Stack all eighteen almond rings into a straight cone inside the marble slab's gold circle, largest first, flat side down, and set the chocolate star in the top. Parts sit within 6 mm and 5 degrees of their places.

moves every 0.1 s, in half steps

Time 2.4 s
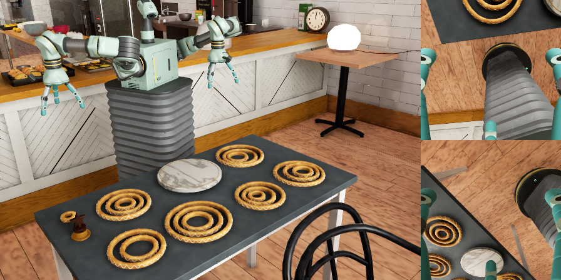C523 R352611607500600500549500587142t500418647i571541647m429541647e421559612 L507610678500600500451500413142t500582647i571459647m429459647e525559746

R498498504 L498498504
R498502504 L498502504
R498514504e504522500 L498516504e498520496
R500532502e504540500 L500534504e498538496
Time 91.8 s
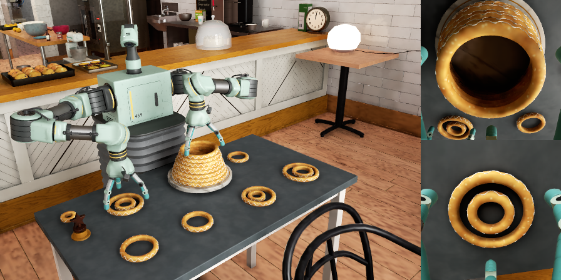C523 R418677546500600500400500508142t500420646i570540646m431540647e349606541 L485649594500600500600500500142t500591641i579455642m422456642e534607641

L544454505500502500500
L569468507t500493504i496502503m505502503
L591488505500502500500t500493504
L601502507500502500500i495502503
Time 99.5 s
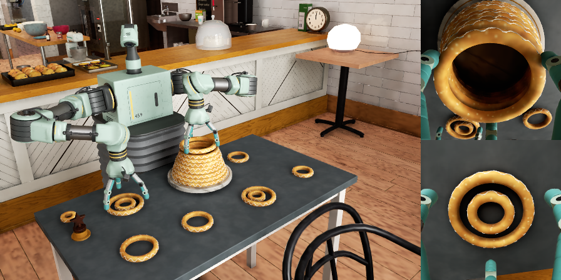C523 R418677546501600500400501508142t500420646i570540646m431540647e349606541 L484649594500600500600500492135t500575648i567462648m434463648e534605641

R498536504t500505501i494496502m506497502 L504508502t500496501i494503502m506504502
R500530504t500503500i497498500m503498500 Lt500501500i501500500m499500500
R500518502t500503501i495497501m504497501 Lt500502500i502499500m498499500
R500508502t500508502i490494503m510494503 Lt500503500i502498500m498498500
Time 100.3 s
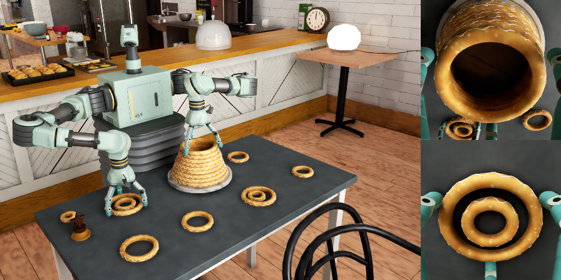C523 R418684546500600500400500509132t500427647i564537647m435537647e350609540 L485650594500600500600500492142t500585646i574458645m427459646e534606641

Rt500519503i474485503m526485503 Li501499499
R498498504
hold
L500496502
R500488502 L500486502500502500500
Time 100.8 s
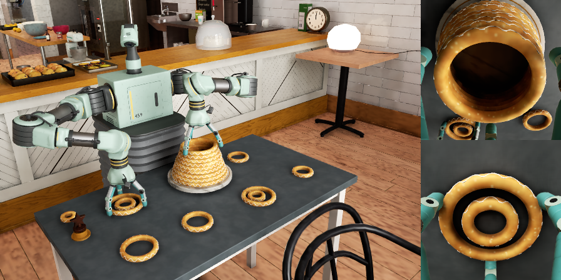C523 R418684546500600500400500509126t500429648i561535648m438535648e350609540 L485650594500600500600500492142t500585645i575457644m426457645e534606641

R500474504 L502474502
R507452508 L510458497500504500500
R515436515 L521450488500504500500
R534424528 L542456473500506500500e496468502
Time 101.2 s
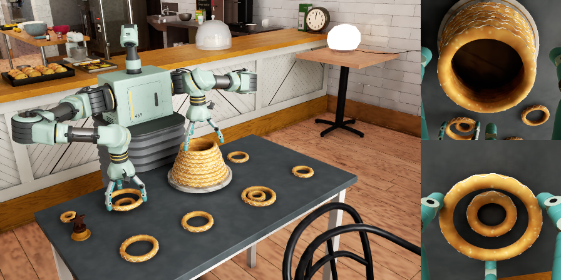C523 R419677547500600500400500509126t500429648i561535648m438536648e350606540 L486644592500600500599500490142t500585645i575457644m426457645e534601642

R553418538 L561470457500506500500t500493502i496502502m505503502
R570416551 L576484446500506500500i490505503m506503502
R578416558 L584492442500506500500i491505502
R583418562 L578500446t500499500m505503500
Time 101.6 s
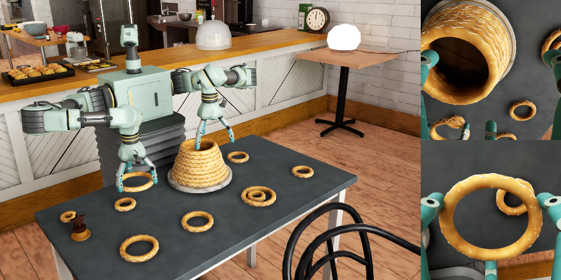C523 R430663554500600500400500509126t500429648i561535648m438536648e362598539 L499641583500600501599500486142t500579647i567461647m431460647e533597642

R583420564 L567506453498506500500m504503500
R583424564 L559514460498506498500t500498500m501500500
R585428566 L557524462498506498500t500494502i493504502m506503502
R585436566e604454523 L557534462498504498500t500497500i501500500m501500500
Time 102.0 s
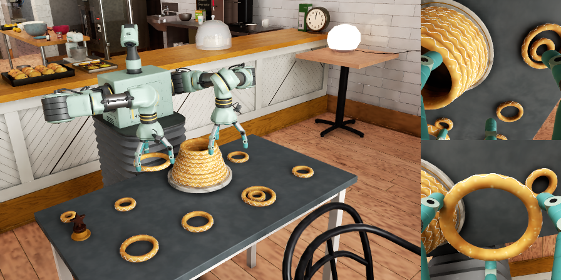C523 R445649565499600500400499509126t500429648i561535648m438536648e380589540 L510643574500600501598500483134t500576647i564463647m435462647e532596640

R587444566 L555546462498504500500t500496501i494503502m506504502
R583454562 L553556462500506500500t500491501i487507502m513508502
R579464560 L552564464500506500500t500501499i503498499m498499499
R576476559 L550574464500506498500
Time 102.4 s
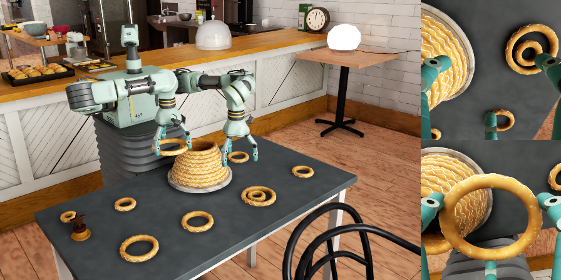C523 R461641576499600500400499509126t500429648i561535648m438536648e398582545 L520653567499600501598501479117t500570648i556467649m443467649e529602636

R579484560 L546580467498506498500
R585494564 L542580471
R587502568m522486502 L534572477498504498500
R579514560 L525554486498504498500
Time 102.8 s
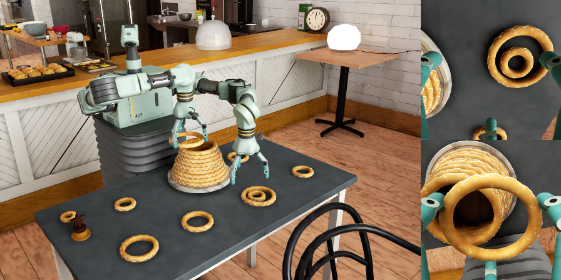C523 R476640587499600500400499509126t500429648i561535648m438535648e416581553 L528668561500600501597500476134t500575646i565462647m436463647e526610631

R562522548500500498500 L513534491
R536526529 L506516496500502500500
R515524515i478486501
R502516504
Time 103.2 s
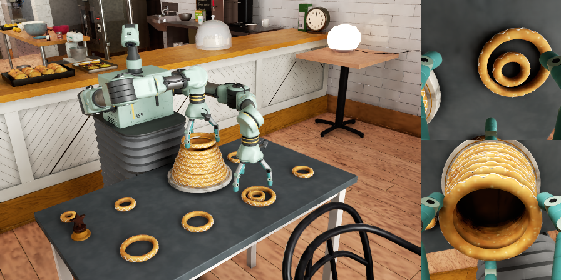C523 R485644594499600500400499509126t500429648i561535648m438535648e425584557 L531673559500600500597500475134t500575646i565462647m435463647e524613630

hold
hold
L496496504
hold
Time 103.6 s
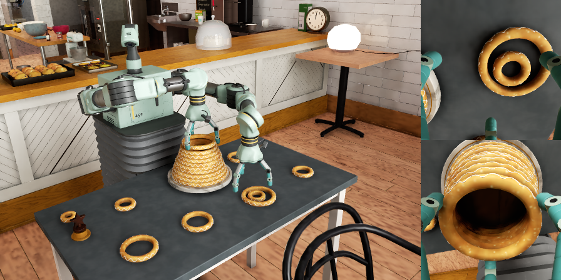C523 R485645594500600500400500509126t500429648i561535648m438535648e425585557 L530673559500600500597500475134t500575646i565462647m435463647e524613630

hold
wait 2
R496498500
R494498500 L496496500
hold
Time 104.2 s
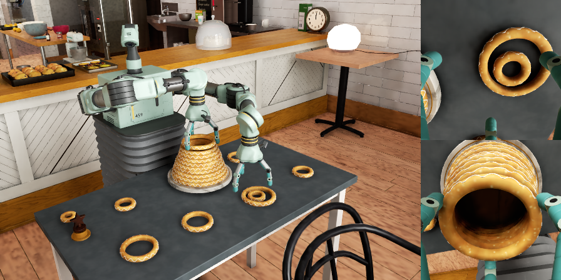C523 R485645593500600500400500509126t500429648i561535648m438535648e425585557 L530672559500600500597500475134t500575646i565462647m435463647e524613630

hold
hold
hold
R498500500 L506502498498500498500
R498504500t500513501i484489502m517490502 L515506491
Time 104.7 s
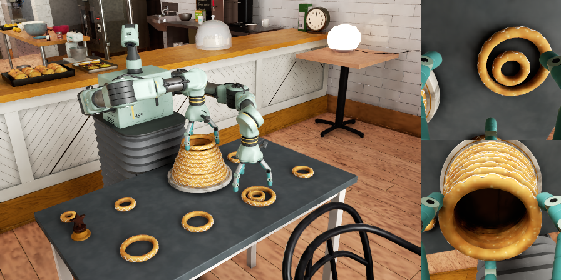C523 R485646593500600500400500509126t500429648i561535648m438535648e425585557 L531673559500600500597500475134t500575646i565462647m435463647e524613629

R498506500t500504501i495496501m506496501 L531514480500500496500
R498504502t500499500i501501500m499500500 L540516473500500496500
Rt500498500i501502500m498501500 L536514475500500494500
R498496502t500498500i502502500m498502500 L525508484
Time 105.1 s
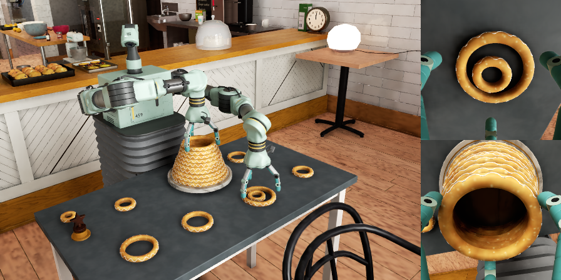C523 R485647593500600500400500509131t500426647i563536647m435536648e425585557 L538676553502600500597498475134t500575646i565462647m435463647e516614622

R498486502t500497501i503502501m497502501 L512502495498500496500
R496472500t500493500i506504500m494504499
R494456494m496503499
R491446481t500497499i503502499
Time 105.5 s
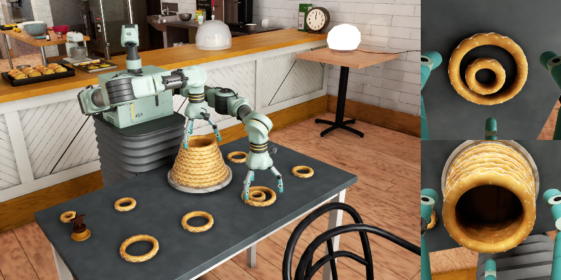C523 R484642593500600500400500508142t500419647i569540647m430540647e424583557 L539676553503600499597497475134t500575646i565462647m435463647e512615620

R481454457
R473472434t500504499i498499499m503499499 L494498506
R464494412t500511500i491495500m509495500
R459510401t500505501i494497502m506497502
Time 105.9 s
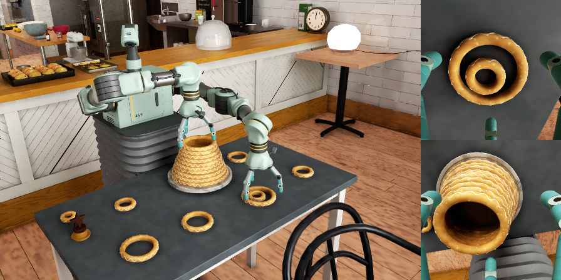C523 R479637580500600500400500509131t500426647i564537647m436537647e416579554 L539676553503600499597497475134t500575646i565462647m435463647e512615620

R454524393t500501500i499500500m501499500
R454534389t500500499i498499499m502499499
R454538387t500502499i499499499m502499499
R454542389t500503499i498498499m502499499
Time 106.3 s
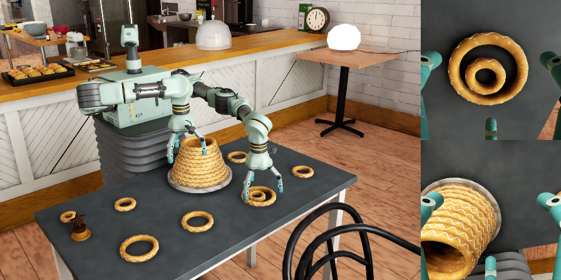C523 R471644560500600501400500509127t500427647i562536647m439535647e403583547 L539677552503600499597497475134t500575646i565462647m435463647e512615620

R454544389t500505501i494496501m506496501
R454546391t500512502i484491502m516491502
R456546391t500502501i497498501m504498501
R456546391t500497499i505503499m494504499
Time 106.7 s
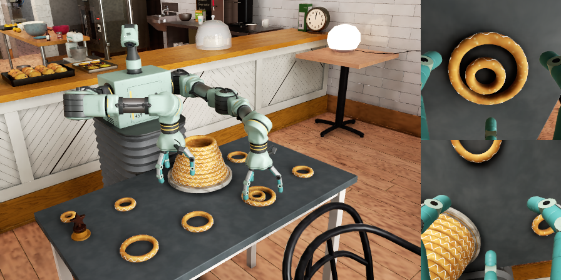C523 R463653539500600501400500508110t500434648i554531648m447530648e393589542 L539676552503600499597497475134t500575646i565462647m435463647e512615620

R456546391
R456546391
R456544391m498501499
R454544391
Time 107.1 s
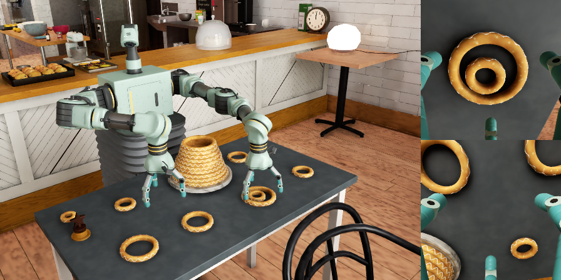C523 R455661519500600501400500509123t500430647i560534647m440535647e387595539 L539676552503600499597496475134t500575646i565462647m435463647e513615620

R456544391
R456546391
R456544393
R459542399
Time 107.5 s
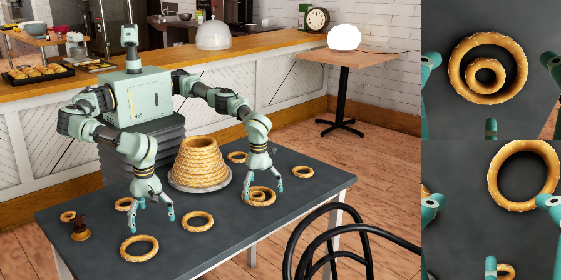C523 R446670499500600501400500509123t500430647i560534647m439535646e388601538 L539676552503600499597496475134t500575646i565462647m435463647e513615620

R463536410
R469530426
R478520449
R486512469
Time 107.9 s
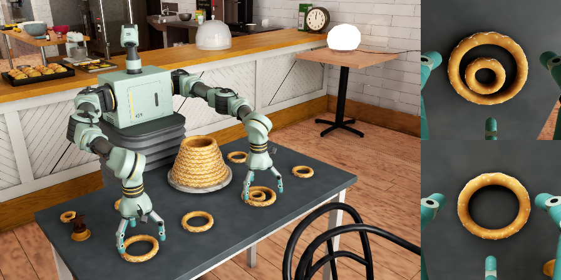C523 R441676485500600501400500509123t500430647i560534647m439535646e394608539 L539677552503600499597497475134t500575646i565462647m435463647e513615620

hold
R496500498
hold
hold
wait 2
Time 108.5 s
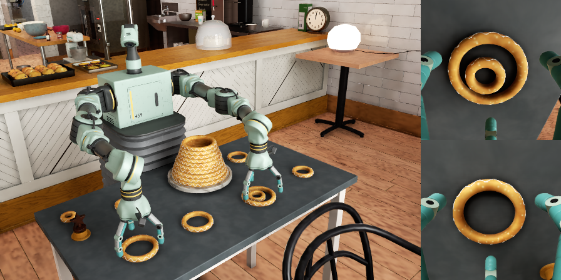C523 R441677484500600500400500509123t500430647i560534647m439535646e396609539 L539676552503600499597496475134t500575646i565462647m435463647e513615620

hold
R501494510
R501494512
hold
hold
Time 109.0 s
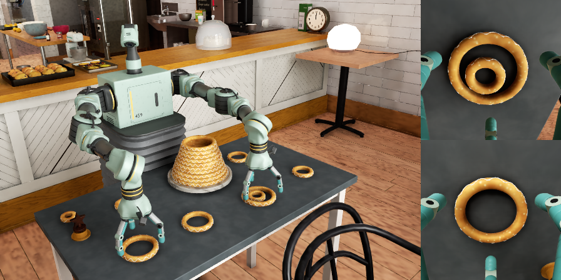C523 R441676484500600500400500508123t500430647i560534647m439535646e396609539 L539676552503600499597497475134t500575646i565462647m435463647e513615620

hold
L499514510i499501500
L499528512t500498500i500501500
L497536512t500499500i499501500m501500500
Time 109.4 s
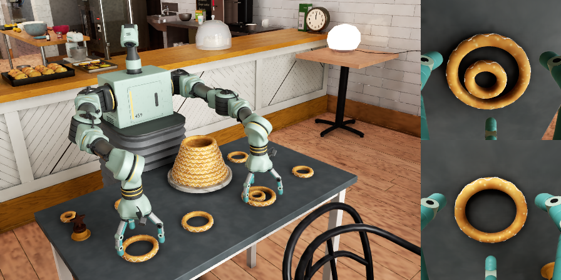C523 R441676484500600500400500509123t500430647i560534647m439535646e396609539 L539680553503600499597497475133t500574646i565463647m435463647e513616620

L497530510t500497500i497501500m503502500
L497520508t500497501i496502501m505503501
L496510506t500498500i498501500m502501500
Lt500497500i497502500m503502500
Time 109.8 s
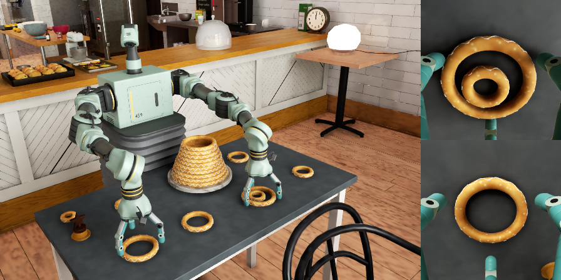C523 R441676484500600500400500509123t500430647i560534647m439535646e396609539 L539684553503600499597497475126t500571647i562464647m439465647e513619620

L497502508m503502499
Lt500497500i497502500m503502500
Lt500497500i496502500m504502500
Lt500497500i496502500m501500500
Lt500501500i499500500
Lt500497501i492504502m509505502
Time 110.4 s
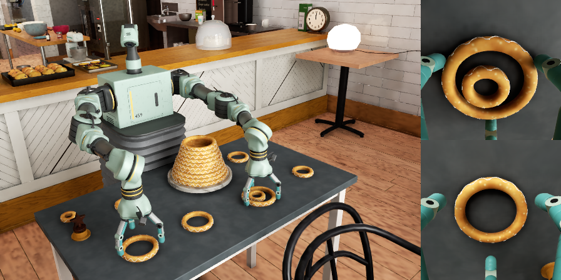C523 R441676484500600500400500509123t500430647i560534647m439535646e396609539 L539684553503600499597497475122t500568647i561465646m440466646e512619620

L497498508t500491501i485509502m517509502
L499488508t500486501i479512502m521512501
L499474508m520511501
L493448513t500487501
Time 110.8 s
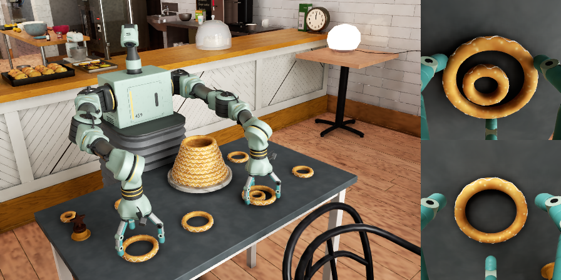C523 R441677484500600500400500509123t500430647i560534647m439535646e396609539 L539682553503600499597497475117t500566647i558467647m443468647e513618620

L481426519
L466408531
L451402542i482509501
L437398551e548452549
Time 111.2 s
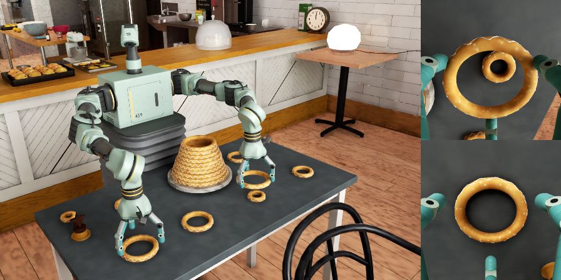C523 R441676484500600500400500509123t500430647i560534647m439535646e396609539 L533666558504600499597496475116t500566647i558467647m443468647e523609628

L430398555e537450543
L426400557
L424402558
L424412558
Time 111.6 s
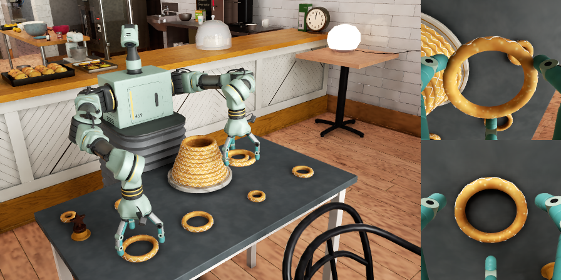C523 R441676484500600500400500509123t500430647i560534647m439535646e396609539 L520648568504600498597496475116t500566647i558467647m443468647e530600637

L424424556
L426440556
L428452555
L428464555
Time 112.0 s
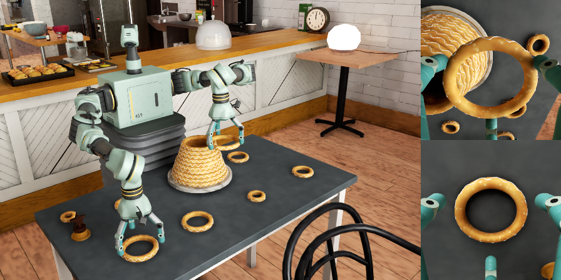C523 R441676484500600500400500509123t500430647i560534647m439535646e396609539 L507638577504600499597496475116t500566647i558467647m443468647e532593642

L426474557
L418486562
L413498566e502518494
L418512562
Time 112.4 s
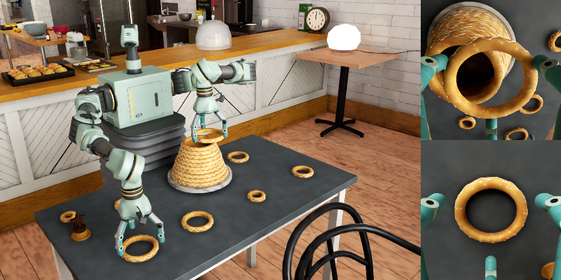C523 R441676485500600500400500509123t500430647i560534647m439535646e396609539 L492636588504600499597496475116t500566647i558467647m443468647e532592643

L432522553
L456528535
L477526520
L493516509
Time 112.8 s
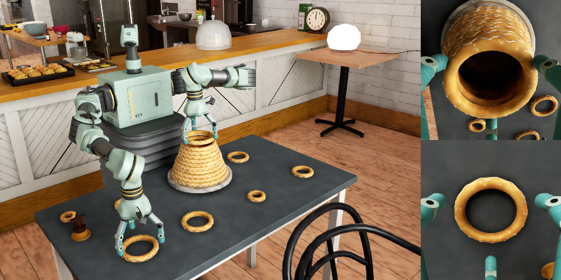C523 R441676484500600500400500509123t500430647i560534647m439535646e396609539 L484641594504600499597496475116t500566647i558467647m443468647e532597641

hold
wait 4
Li483510501m517511501
L502500504
hold
